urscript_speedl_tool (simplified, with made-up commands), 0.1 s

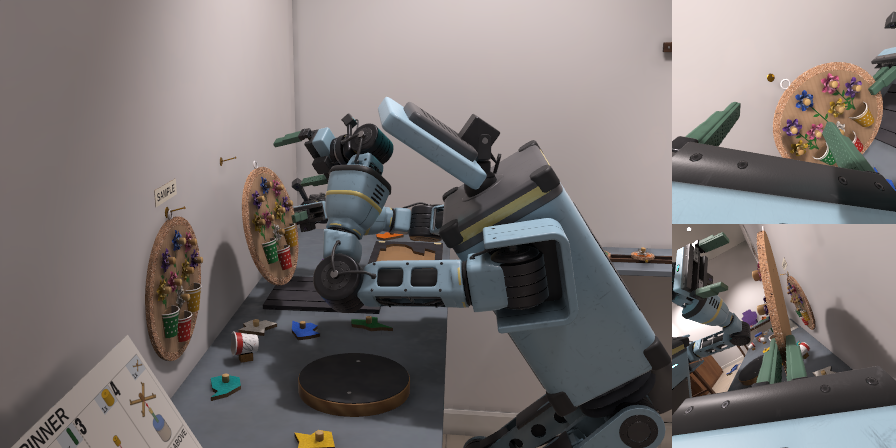R -118 498 1890, -31 -11 -94, -93 24 28, 8. L -99 317 1701, -82 26 50, 47 82 34, 110. Base. Camera 1506, 0 26 97, 100 1 0

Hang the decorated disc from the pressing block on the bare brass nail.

right: speedl(in_tool([0.053, 0.051, 0.010, 0.00, 0.00, 0.00]), a=5)
right: rq_move(255)
left: speedl(in_tool([0.000, 0.000, 0.000, 0.00, 0.00, 0.00]), a=5)
left: rq_move(0)
set_base([0.000, 0.000, 0.00])
